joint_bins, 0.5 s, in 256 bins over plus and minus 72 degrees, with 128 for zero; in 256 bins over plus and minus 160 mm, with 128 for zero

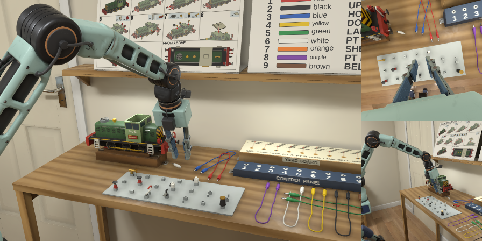R joints 56 34 38 92 -15 43 -21, 584 -245 936, 34 2 -94, 8 -100 1, 28. Torso joints 273. Base. Camera -380 -660 1376, 88 37 -31, 38 -93 -5

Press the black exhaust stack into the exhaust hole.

147 138 129 125 125 126 115 53 128 128 128 128
